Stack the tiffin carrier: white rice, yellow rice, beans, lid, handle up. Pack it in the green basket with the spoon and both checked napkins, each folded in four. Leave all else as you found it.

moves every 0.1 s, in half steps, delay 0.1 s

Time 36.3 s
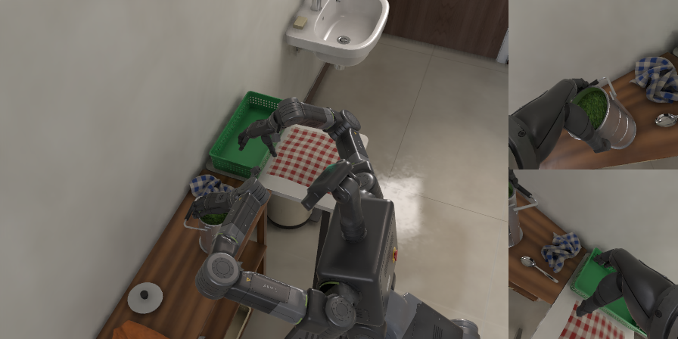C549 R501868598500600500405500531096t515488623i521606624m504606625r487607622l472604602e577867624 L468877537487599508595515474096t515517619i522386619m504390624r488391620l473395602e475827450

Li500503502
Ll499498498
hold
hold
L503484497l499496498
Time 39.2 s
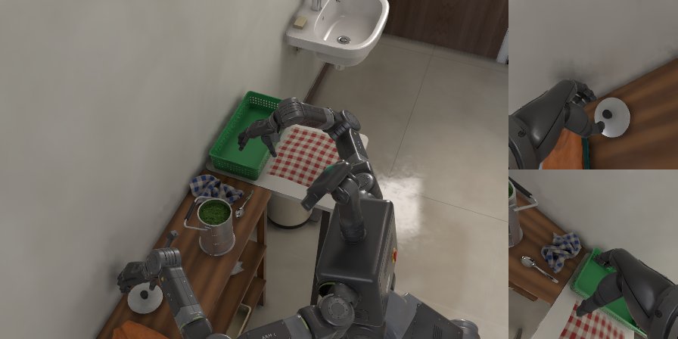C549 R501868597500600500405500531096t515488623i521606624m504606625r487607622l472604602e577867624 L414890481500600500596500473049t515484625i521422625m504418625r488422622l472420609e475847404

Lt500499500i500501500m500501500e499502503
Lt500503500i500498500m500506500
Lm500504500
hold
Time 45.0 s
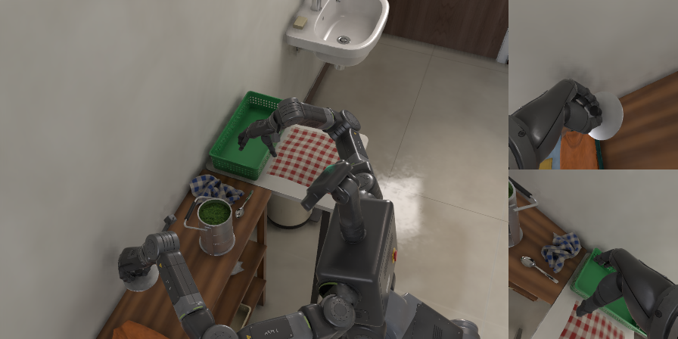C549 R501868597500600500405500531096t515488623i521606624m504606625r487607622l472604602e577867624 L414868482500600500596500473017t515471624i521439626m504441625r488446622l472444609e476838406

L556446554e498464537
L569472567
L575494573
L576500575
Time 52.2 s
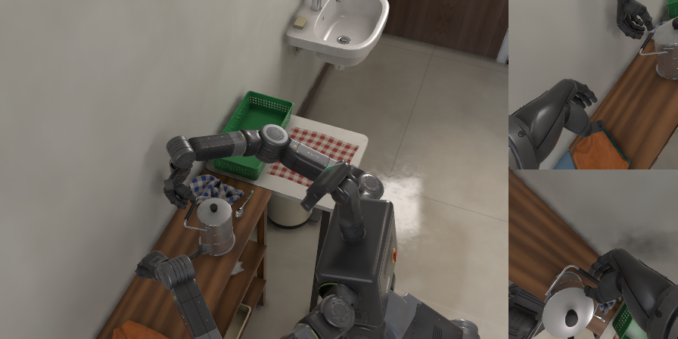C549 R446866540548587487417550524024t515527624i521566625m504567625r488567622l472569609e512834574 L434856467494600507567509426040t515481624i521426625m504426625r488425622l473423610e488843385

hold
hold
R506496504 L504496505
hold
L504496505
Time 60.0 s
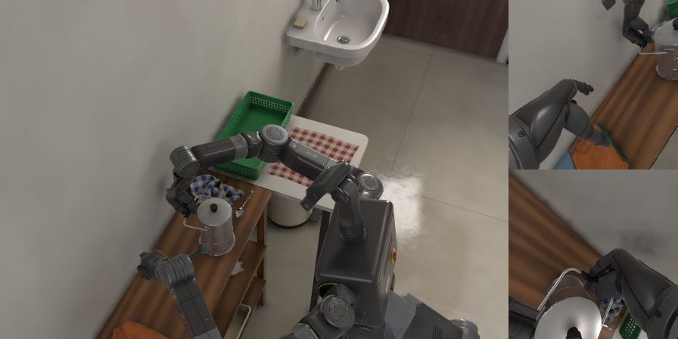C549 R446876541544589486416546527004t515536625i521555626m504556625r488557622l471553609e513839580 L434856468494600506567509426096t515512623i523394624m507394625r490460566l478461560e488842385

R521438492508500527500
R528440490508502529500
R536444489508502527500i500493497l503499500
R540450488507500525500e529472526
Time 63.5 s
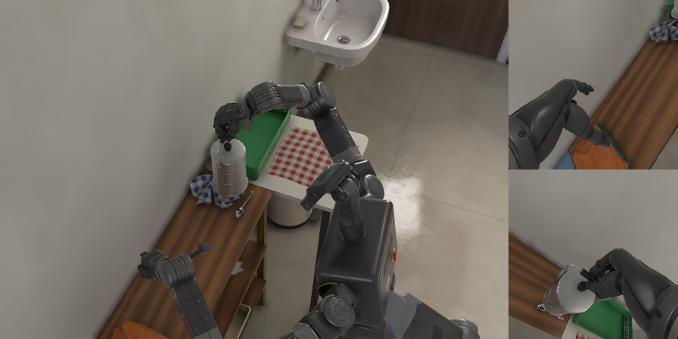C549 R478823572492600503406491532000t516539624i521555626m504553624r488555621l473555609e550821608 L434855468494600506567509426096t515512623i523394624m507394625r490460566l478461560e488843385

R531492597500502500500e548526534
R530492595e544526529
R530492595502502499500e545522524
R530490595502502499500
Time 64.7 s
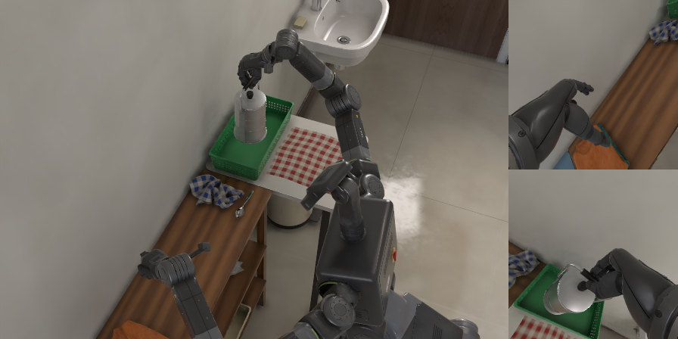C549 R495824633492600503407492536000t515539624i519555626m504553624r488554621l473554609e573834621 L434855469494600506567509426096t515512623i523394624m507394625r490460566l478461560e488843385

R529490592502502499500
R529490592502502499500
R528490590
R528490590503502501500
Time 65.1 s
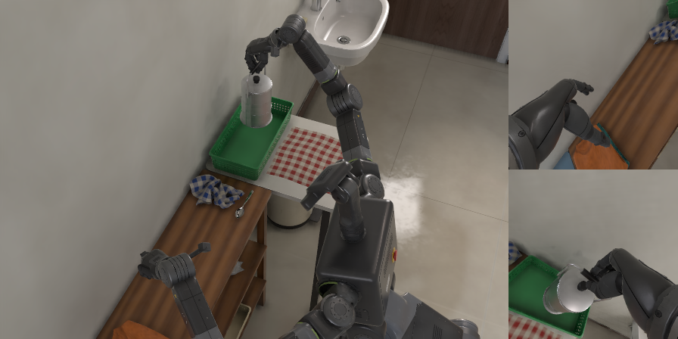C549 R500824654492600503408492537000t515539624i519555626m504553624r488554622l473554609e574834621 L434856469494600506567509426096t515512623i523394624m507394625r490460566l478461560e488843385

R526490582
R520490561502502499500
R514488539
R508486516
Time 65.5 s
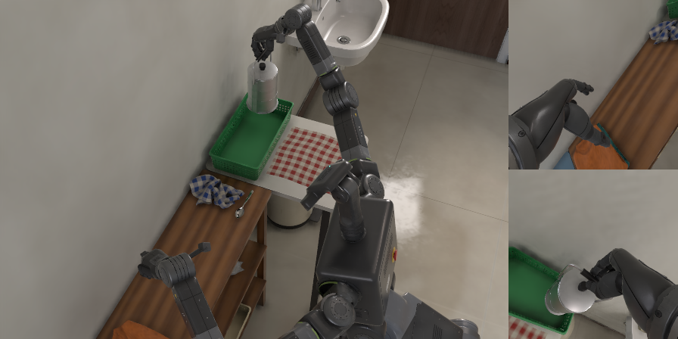C549 R505825670492600503408492538000t515539624i519555626m504553624r488554621l473554609e571830619 L434855469494600506567509426096t515512623i523394624m507394625r490460566l478461560e488843385

hold
hold
Rt500524490i500483493m501492496r500499500l500499500
hold
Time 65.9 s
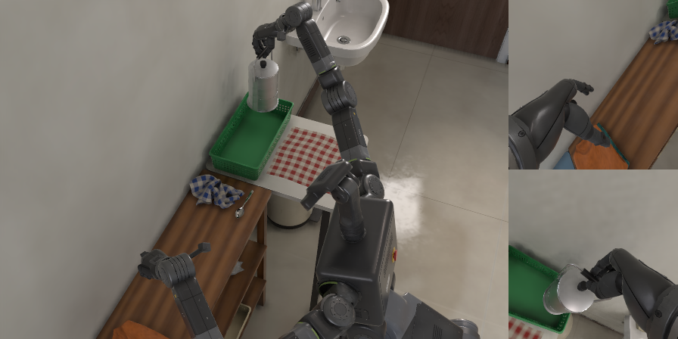C549 R506824672492600503408492538000t515539624i519555625m504553624r488554622l473554609e569828618 L434856468494600506567509426096t515512623i523394624m507394625r490460566l478461560e488843385

hold
hold
R501488491i503482492m501492495r500498499l500499500
R500488487
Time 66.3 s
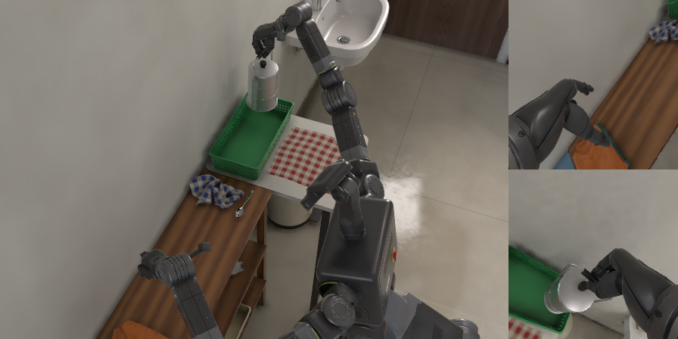C549 R506824672492600503408492538000t514539624i517555625m504553624r488554622l472554609e569828618 L434856469494600506567509426096t515512623i523394624m507394625r490460566l478461560e488843385

hold
R503488490t501525489i496489495l501498499
Ri495491496r500497499l502497499
hold
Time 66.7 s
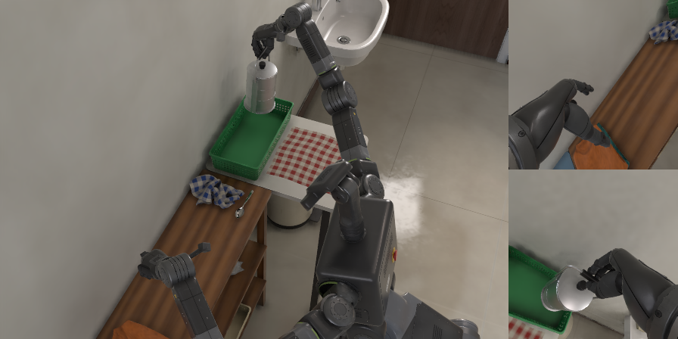C549 R505824671493600503408492538000t514539624i524553625m505552624r487555622l472554609e569828618 L434856468494600506567509426096t515512623i523394624m507394625r490460566l478461560e488843385

Rt502524490i497487495
Ri497485494m500492495l502499500
hold
Ri498483493
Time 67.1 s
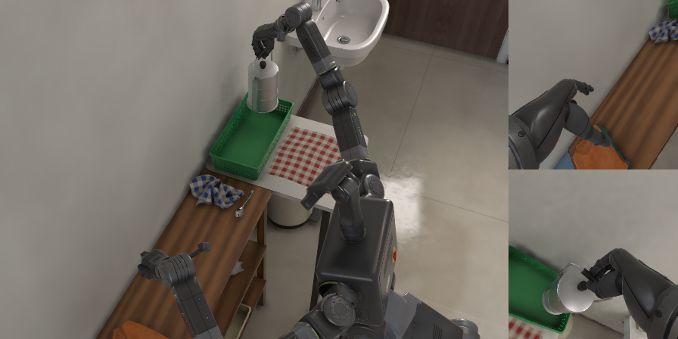C549 R506824671493600503408492538000t515539624i521555626m504552624r487554622l473553609e569828618 L434856469494600506567509426096t515512623i523394624m507394625r490460566l478461560e488843385

hold
hold
hold
Rt502523490l499499500
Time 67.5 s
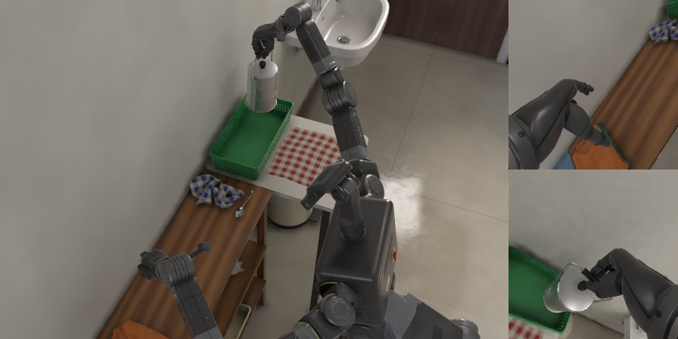C549 R505824671493600503408492538000t515540624i519555626m504552624r487553622l474552609e569828618 L434856468494600506567509426096t515512623i523394624m507394625r490460566l478461560e488843385

hold
hold
hold
hold
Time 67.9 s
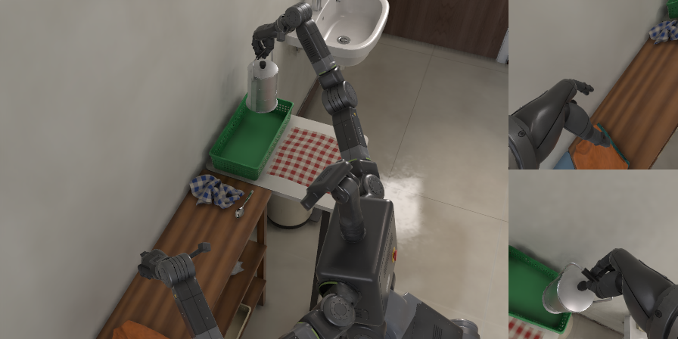C549 R506824671493600503408492538000t515539624i519555626m504552624r487553622l472552609e569828618 L434856468494600506567509426096t515512623i523394624m507394625r490460566l478461560e488843385

R502488495501500502500
R502490495
R502502495
R504518494e519518510
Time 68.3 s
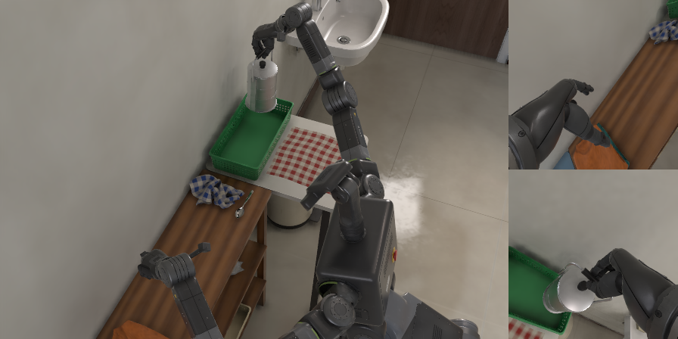C549 R505824671492600504408491538000t515539624i519555626m504552624r487553622l472552609e570829618 L434856468494600506567509426096t515512623i523394624m507394625r490460566l478461560e488843385

R504536494i500483492l500498499
R505546496
R505554496
R504558494t502522490i503482492r501497499
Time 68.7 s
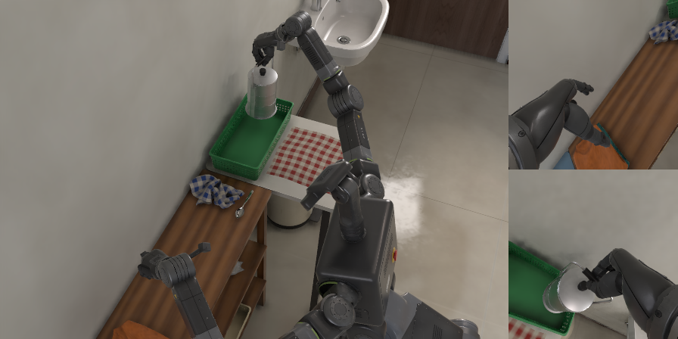C549 R506834671492600504408491538000t515540624i516554625m504551623r487553621l472550608e575836622 L434856469494600506567509426096t515512623i523394624m507394625r490460566l478461560e488843385

R502560495
R502556495
R502540495i500485494m501494496r500498499
R502524495
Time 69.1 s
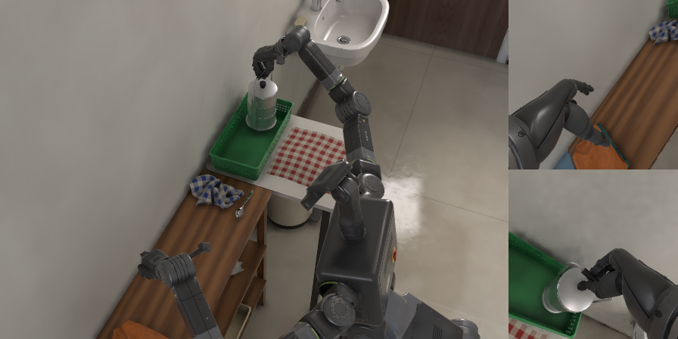C549 R506848671492600504408491538000t515539624i521554625m504551623r488552621l472551609e583845624 L434856469494600506567509426096t515512623i523394624m507394625r490460566l478461560e488843385

R502512495
R503514497t500518493i499489496m500495497
R501508497t500507498i500496499m500498499r500499500
R501498497t500499500i500500499m500501500r500501500l500501500
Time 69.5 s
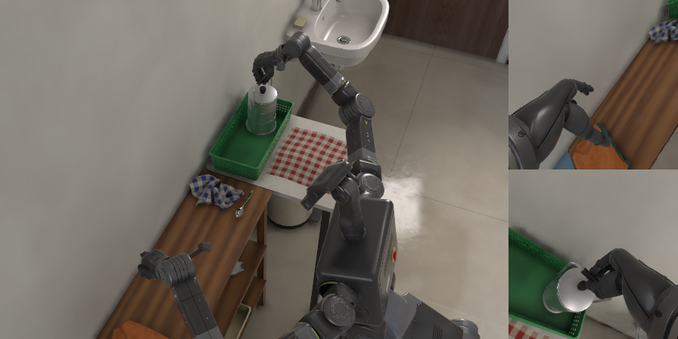C549 R506854671492600504408491538000t516539624i521555626m504552623r488552621l472551609e587848625 L434856468494600506567509426096t515512623i523394624m507394625r490460566l478461560e488843385

Rt500499500i500500499r500502500
Rt499498500i500501500m500502500r500502500l499502500
Rt499498500i500501500m500502500r500503500l500503500
Rt499495500i499505500m500505500r500505500l499506500
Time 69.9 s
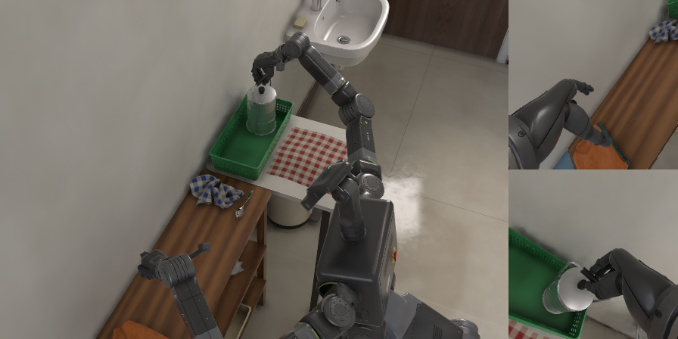C549 R505853671492600503408491538005t516537624i522558626m504555624r488555622l472552609e586849625 L434856468494600506567509426096t515512623i523394624m507394625r490460566l478461560e488843385

Rt500490500i499510499m500511500r500511500l501512500
Rt500488500i499515498m500514499r500519500l500517501
Rt500490500i500511499m500514500r500514500
Ri500504500m500507501r500506500l500509500
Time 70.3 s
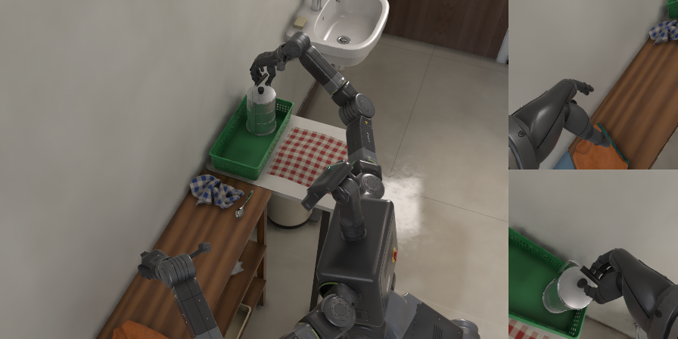C549 R506853671492600503408491538028t515526624i521571625m504568624r488570622l472568609e586849625 L434856468494600506567509426096t515512623i523394624m507394625r490460566l478461560e488843385

Rm500502501
Rm500499501
hold
hold
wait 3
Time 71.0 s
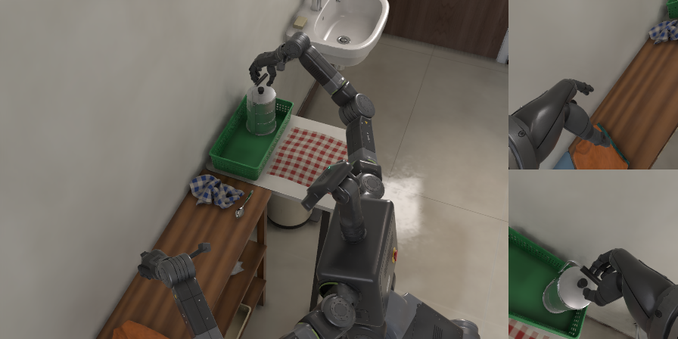C549 R506853671492600503408491538034t515522624i521572625m504572625r488572622l472573609e586849625 L434856468494600506567509426096t515512623i523394624m507394625r490460566l478461560e488843385

hold
hold
hold
hold
R502496499
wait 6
R501484497
R501470497
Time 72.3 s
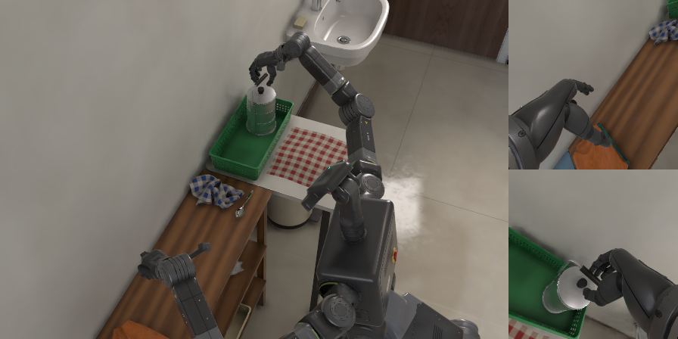C549 R506853671492600503408491538034t515522624i521572625m504572625r488572622l472573609e586849625 L434856468494600506567509426096t515512623i523394624m507394625r490460566l478461560e488843385

R501450497
R503440497e474468492
R501444496
R503460497
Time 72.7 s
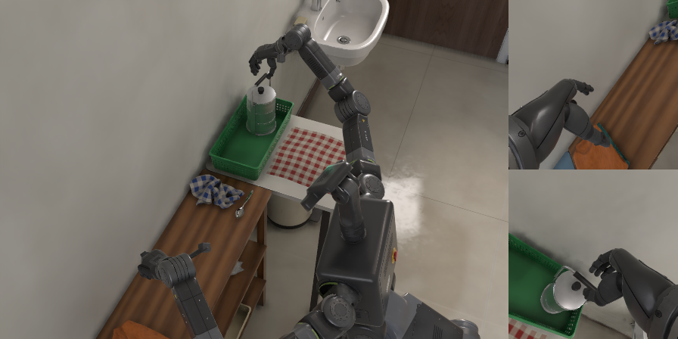C549 R506844671492600503408491538034t515522624i521572625m504572625r488572622l472573609e582844624 L434856468494600506567509426096t515512623i523394624m507394625r490460566l478461560e488843385

R501476497
hold
hold
hold
hold
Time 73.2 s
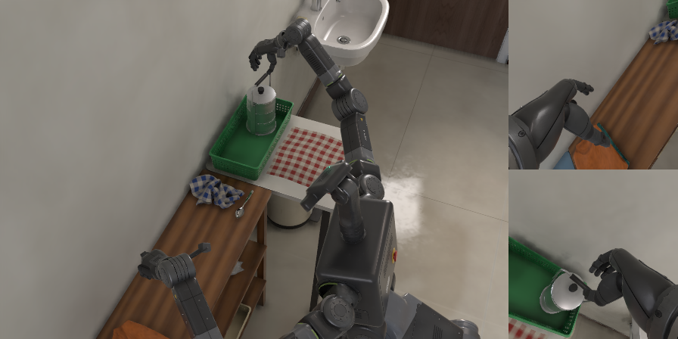C549 R506840671492600504408491538034t515522624i521572625m504572625r488572622l472573609e579841623 L434856468494600506567509426096t515512623i523394624m507394625r490460566l478461560e488843386

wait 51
Rt500499501i500501501
Rt500492502i501510503m500505501r500494498l501499500
Rt500480502i502520502m500517502r501481486l503486496
Rt500472499i502528499m501528501r502470466l507468480
Rt500474497m502528499r502475453l506468462
Ri501514497r501489462l504483460
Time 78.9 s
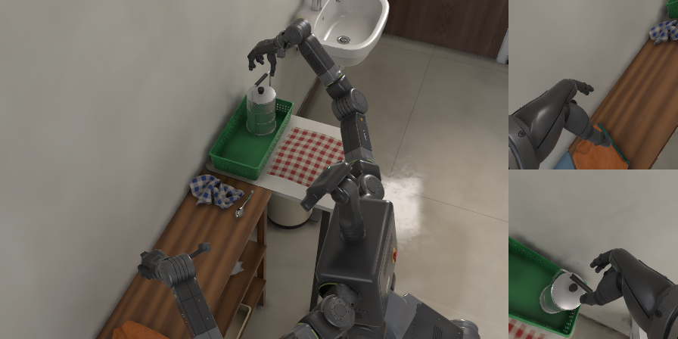C549 R506840671492600504408491538072t515504626i523592628m504588628r489551606l475556603e579841623 L434856468494600506567509426096t515512623i523394624m507394625r490460566l478461560e488843386

Rm501508498r501499479
Rl500500490
hold
Rr500500499l500500498
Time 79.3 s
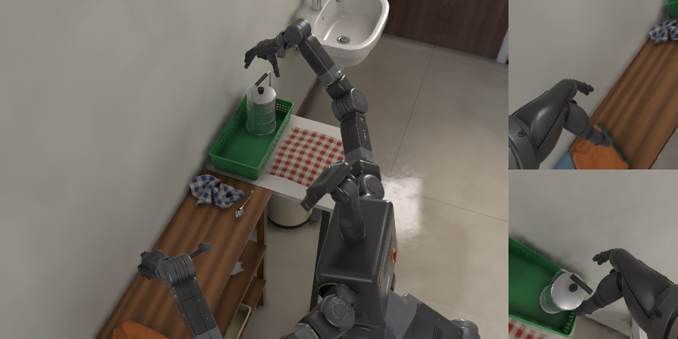C549 R506840671492600504408491538096t515488623i523606624m506606625r490540567l479539564e579841623 L434856468494600506567509426096t515512623i523394624m507394625r490460566l478461560e488843386

Rl500500498
hold
R498498490t500510501i500491501m500495500l500500498
R494498477t500515501i500486501m500489500
R484496455t500515501i500486501m500488500
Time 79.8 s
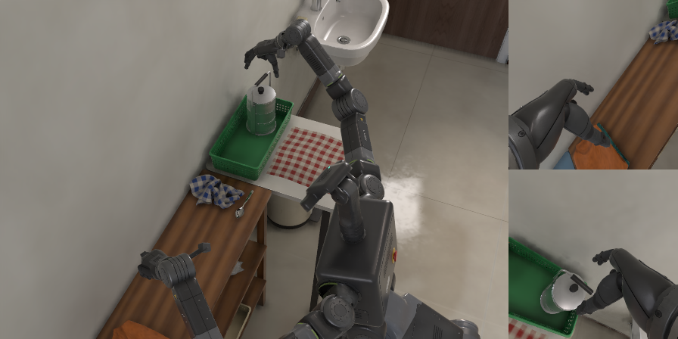C549 R505840670492600504408491538093t515493624i523600625m506603625r490540566l479539561e580841623 L434855468494600506567509426096t515512623i523394624m507394625r490460566l478461560e488843386

R472496429t500513500i500488500m500488500
R464496407t500514500i500488500m500488500
R462498397t500514500i500489500m500488500
R464504396t500513500i500488500m500488500e498498501
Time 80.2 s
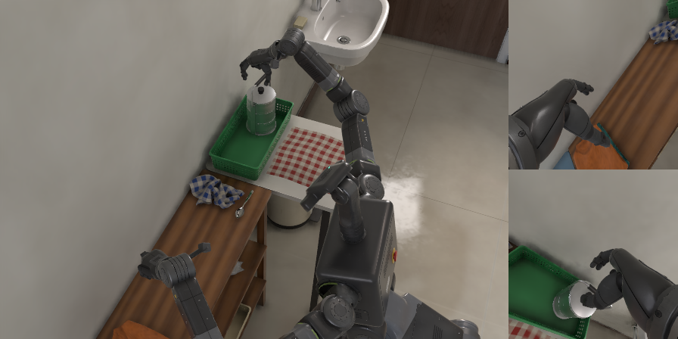C549 R499840655492600504408491538059t515511624i523583625m506587625r490540566l478539560e581843624 L434856468494600506567509426096t515512623i523394624m507394625r490460566l478461560e488843386

R468510395t500510500i500488500m500488500
R476518394497500499500t500509500i500488500m500488500
R483528395t500508500i500495500m500488500
R488534398497500497500t500502500i500495500m500495500
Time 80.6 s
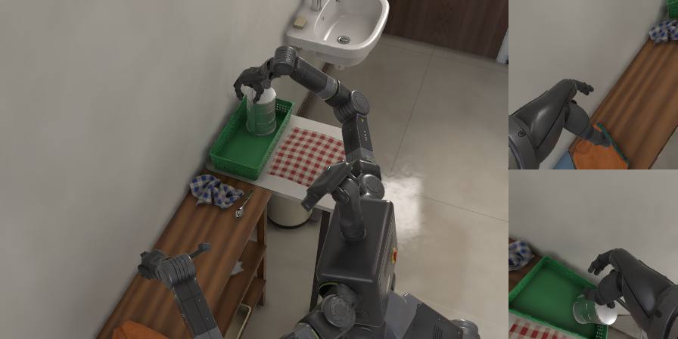C549 R493843634493600503408492539031t515524624i523569626m506572625r490540566l478539560e581844624 L434856468494600506567509426096t515512623i523394624m507394625r490460566l478461560e488843386

R495542400t500503500i500496500m500495500
R500546400499502496500i500498500m500499500
R502548401t501511497i500495498m500494498r500500498l501501498e499500498
R503548403499500496500t500501500i500499500m500499500r499500500l501500500
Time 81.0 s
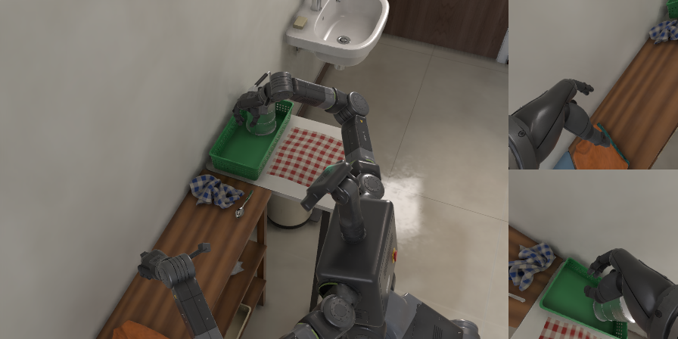C549 R492853613495600503408494540023t515528624i523565625m506566625r490540566l478539560e581846624 L434856468494600506567509426096t515512623i523394624m507394625r490460566l478461560e488843386

R505550402497500497500t501508498i500495499m500496499r500500499l500500499
R503552403497500497500t499496501i500501501m500501501r500500501l500500501
R501550404497500497500
R501550404499500496500
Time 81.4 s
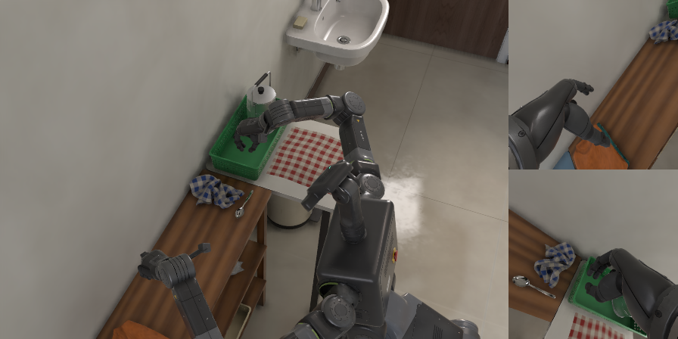C549 R492864593497600502408496540015t515532623i523562625m506563625r490540566l479539559e578846624 L434856468494600506567509426096t515512623i523394624m507394625r490460566l478461560e488843385

R504552405499500496500
R501560410499500496500i500501500e445496490
R497572422497500497500e447502487
R494584443
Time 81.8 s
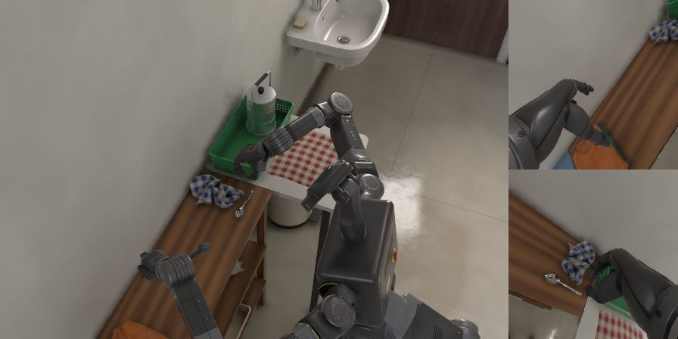C549 R492876574499600501408499540020t515529624i523564625m506564625r490540566l479539560e568846623 L434856468494600506567509426096t515512623i523394624m507394625r490460566l478461560e488843385

R490592472
R489586493500500500500
R491564503
R497538503
